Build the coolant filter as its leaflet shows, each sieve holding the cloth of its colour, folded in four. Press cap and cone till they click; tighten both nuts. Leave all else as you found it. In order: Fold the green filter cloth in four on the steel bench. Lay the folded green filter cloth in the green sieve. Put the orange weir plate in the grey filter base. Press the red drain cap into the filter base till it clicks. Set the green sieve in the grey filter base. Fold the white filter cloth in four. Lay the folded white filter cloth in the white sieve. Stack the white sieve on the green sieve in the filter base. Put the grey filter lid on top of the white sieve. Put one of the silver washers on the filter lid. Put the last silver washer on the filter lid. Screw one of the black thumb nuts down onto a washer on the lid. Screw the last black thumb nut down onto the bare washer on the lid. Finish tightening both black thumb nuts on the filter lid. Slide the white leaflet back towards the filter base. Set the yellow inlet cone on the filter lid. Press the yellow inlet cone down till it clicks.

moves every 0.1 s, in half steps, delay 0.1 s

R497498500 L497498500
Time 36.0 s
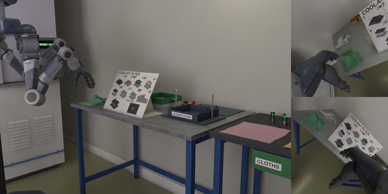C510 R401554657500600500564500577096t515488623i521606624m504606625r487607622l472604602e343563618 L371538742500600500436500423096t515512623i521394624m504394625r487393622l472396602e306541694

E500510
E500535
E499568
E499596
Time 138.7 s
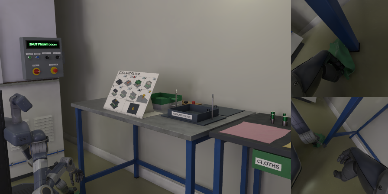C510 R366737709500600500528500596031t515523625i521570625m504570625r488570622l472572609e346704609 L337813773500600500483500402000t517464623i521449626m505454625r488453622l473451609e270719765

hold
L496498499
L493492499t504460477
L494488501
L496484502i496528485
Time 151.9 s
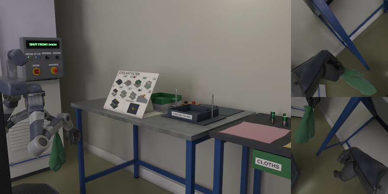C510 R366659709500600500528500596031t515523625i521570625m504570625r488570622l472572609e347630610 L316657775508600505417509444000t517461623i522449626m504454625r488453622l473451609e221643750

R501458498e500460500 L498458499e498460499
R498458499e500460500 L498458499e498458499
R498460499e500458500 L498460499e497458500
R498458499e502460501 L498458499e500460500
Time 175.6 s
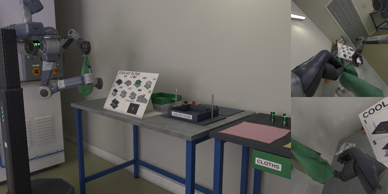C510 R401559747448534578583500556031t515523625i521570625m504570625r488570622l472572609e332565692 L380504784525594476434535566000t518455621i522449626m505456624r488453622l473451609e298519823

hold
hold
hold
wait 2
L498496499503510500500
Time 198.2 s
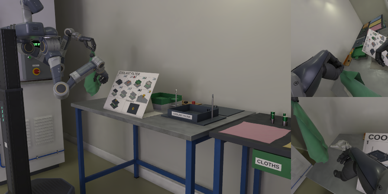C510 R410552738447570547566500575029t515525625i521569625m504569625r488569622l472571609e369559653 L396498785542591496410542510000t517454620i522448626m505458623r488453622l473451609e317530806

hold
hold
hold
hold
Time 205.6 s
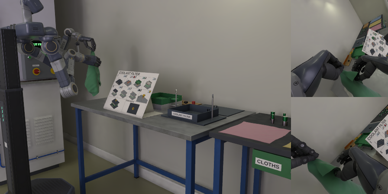C510 R402521780518534592598500481027t515526624i521568626m504568625r488568622l472570609e372563687 L396498786542591496410542510000t517454620i522448626m505458623r488453622l473451609e317530806

hold
hold
hold
hold
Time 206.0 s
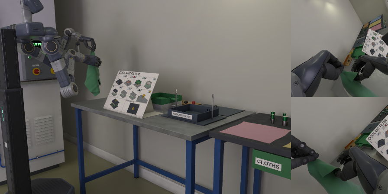C510 R402521780518534592598500480027t515526624i521568626m504568625r488568622l472570609e372563687 L396498786542591496410542510000t517454620i522448626m505458623r488453622l473451609e317530806

hold
hold
hold
hold
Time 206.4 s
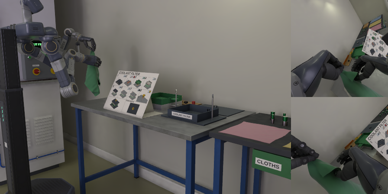C510 R402521780518534592598500480027t515526624i521568626m504568625r488568622l472570609e372563687 L396498786542591496410542510000t517454620i522448626m505458623r488453622l473451609e317530806

hold
hold
hold
hold
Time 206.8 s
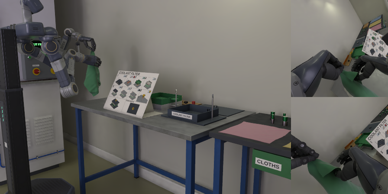C510 R402521780518534592598500480027t515526624i521568626m504568625r488568622l472570609e372563687 L396498786542591496410542510000t517454620i522448626m505458623r488453622l473451609e317530806

hold
hold
hold
hold
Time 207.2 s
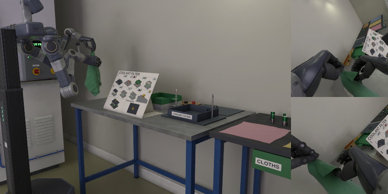C510 R402521780518534592598500480027t515526624i521568626m504568625r488568622l472570609e372563687 L396498786542591496410542510000t517454620i522448626m505458623r488453622l473451609e317530806

hold
hold
hold
hold
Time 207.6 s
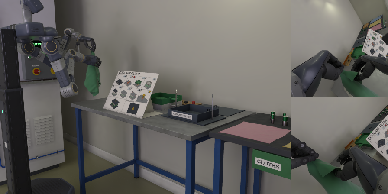C510 R402521780518534592598500480027t515526624i521568626m504568625r488568622l472570609e372563687 L396498786542591496410542510000t517454620i522448626m505458623r488453622l473451609e317530806

hold
hold
hold
hold
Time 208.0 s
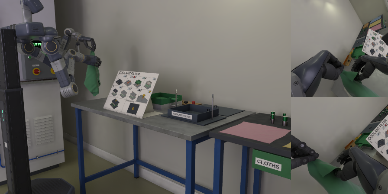C510 R402521780518534592598500480027t515526624i521568626m504568625r488568622l472570609e372563687 L396498786542591496410542510000t517454620i522448626m505458623r488453622l473451609e317530806

hold
hold
hold
hold
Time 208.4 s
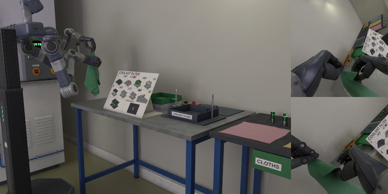C510 R402521780518534592598500480027t515526624i521568626m504568625r488568622l472570609e372563687 L396498786542591496410542510000t517454620i522448626m505458623r488453622l473451609e317530806

R499498502t500503500i500496500m500497500r500496500l500496500
R500500503t500505500i500494500m500491500r500494500l500495500
R500500503i500494500m500496501l500495500
R500500503t500504500i500494500m500496500r500494500l500494500
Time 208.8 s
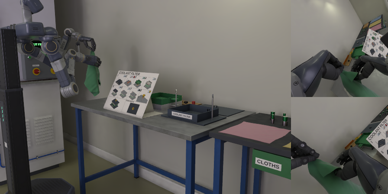C510 R402521781518534592598500480019t515529624i521563626m504563625r488564622l472567609e372563688 L396498786542591496410542510000t517454620i522448626m505458623r488453622l473451609e317530806

R500500503t500504500m500497500
R499500502t500504500
R499500502t500505499i500496499r500494500l500494500
R500500503t501515495i500490497m500496498r500494500l500493500
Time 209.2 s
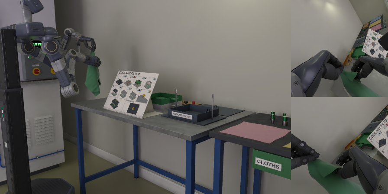C510 R402521781518534592598500480010t516534624i521559626m504559625r488559622l472561609e372563688 L396498786542591496410542510000t517454620i522448626m505458623r488453622l473451609e317530806

Rt499501500i501500500m500499500r500501500l501500500
Ri500503500
Rt499494502i500505501
Rt500497501l500502500
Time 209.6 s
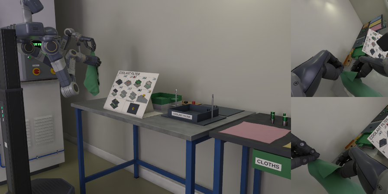C510 R403521782518534592598500480006t515537624i521557625m504558625r488558622l473560610e373562688 L396498786542591496410542510000t517454620i522448626m505458623r488453622l473451609e317530806

Ri500501500
hold
R498498499
hold
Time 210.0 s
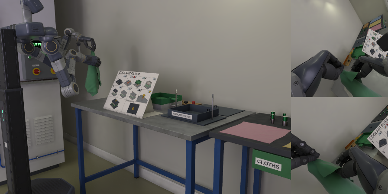C510 R403521782518534592598500480009t515535624i521559625m504558625r488559622l473561610e373562688 L396498786542591496410542510000t517454620i522448626m505458623r488453622l473451609e317530806

hold
R500506500494502501500
R502512501490504502500
R500516503490504502500
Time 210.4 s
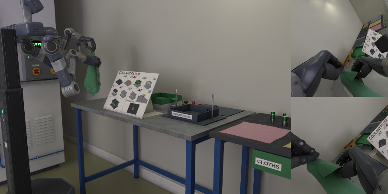C510 R403522782519537591598500479009t515535625i521559625m504558625r488559622l473561610e373562689 L396498785542591496410542510000t517454620i522448626m505458623r488453622l473451609e317530806

R500516503490504502500
R502516504487504503500
R502516504487504503500
R500516503489504504500
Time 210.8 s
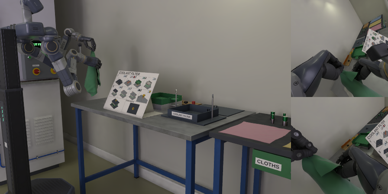C510 R404526783521545587597500476009t515535625i521559625m504558625r488559622l473561610e376561692 L396498786542591496410542510000t517454620i522448626m505458623r488453622l473451609e317530806

R500514503490504502500
R499514504490504502500
R502516504489504504500
R502516504487502503500e515490513
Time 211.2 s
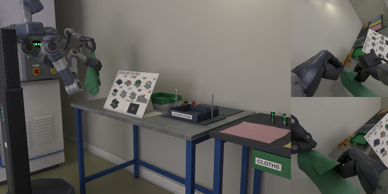C510 R404530784523552582596501473009t515535625i521559625m504558625r488559622l473561610e378560695 L396498786542591496410542510000t517454620i522448626m505458623r488453622l473451609e317530806

R502516504489502501500e515490513
R503516503490504502500e510492510
R500516503492502504500
R500514503492502504500
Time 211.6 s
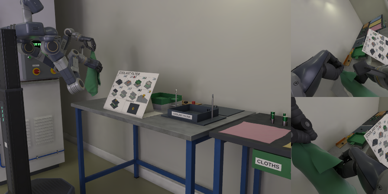C510 R405535785523559577596500471009t515535625i521559625m504558625r488559622l473561610e380558697 L396498786542591496410542510000t517454620i522448626m505458623r488453622l473451609e317530806

R500514503490502502500
R503516503490502502500
R503516503492502504500
R503516503493502502500
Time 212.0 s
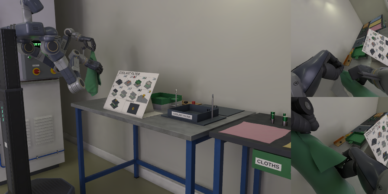C510 R406539786523565572595501470009t515535625i521559625m504558625r488559622l473561610e381557699 L396498786542591496410542510000t517454620i522448626m505458623r488453622l473451609e317530806

R503516503492502501500
R502516504490502502500
R500514503492500504500
R500508500496500502500
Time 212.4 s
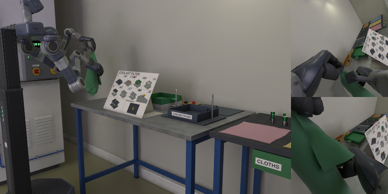C510 R407543787522570568595500469009t515535625i521559625m504558625r488559622l473561610e381556701 L396498786542591496410542510000t517454620i522448626m505458623r488453622l473451609e317530806

hold
hold
hold
hold
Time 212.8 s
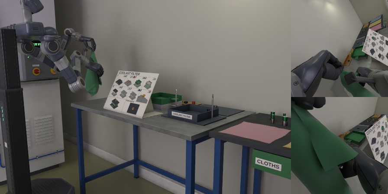C510 R407543787522571567595500468009t515535625i521559625m504558625r488559622l473561610e381556701 L396498786542591496410542510000t517454620i522448626m505458623r488453622l473451609e317530806

hold
hold
hold
hold
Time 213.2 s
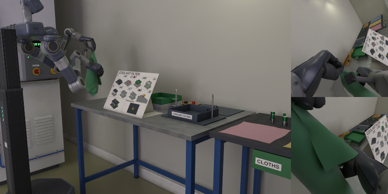C510 R407543787522571567595500468009t515535625i521559625m504558625r488559622l473561610e381556701 L396498786542591496410542510000t517454620i522448626m505458623r488453622l473451609e317530806

hold
hold
hold
hold
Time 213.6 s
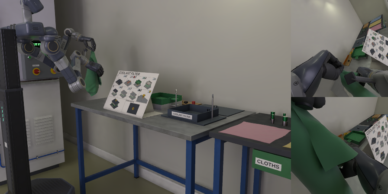C510 R407543787522571567595500468009t515535625i521559625m504558625r488559622l473561610e381556701 L396498786542591496410542510000t517454620i522448626m505458623r488453622l473451609e317530806

hold
hold
hold
hold
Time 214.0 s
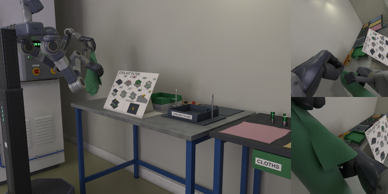C510 R407543787522571567595500468009t515535625i521559625m504558625r488559622l473561610e381556701 L396498786542591496410542510000t517454620i522448626m505458623r488453622l473451609e317530806

hold
R501506498500496500500
R503512497501494498500
R503514497504494498500
R503514497503492500500
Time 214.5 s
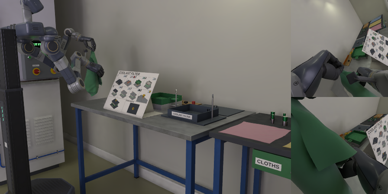C510 R408545787521570569596500471009t515535625i521559625m504558625r488559622l473561610e381557699 L396498786542591496410542510000t517454620i522448626m505458623r488453622l473451609e317530806

R503514497503492500500
R503514497503494500500
R503514497503492500500
R504514498504492498500
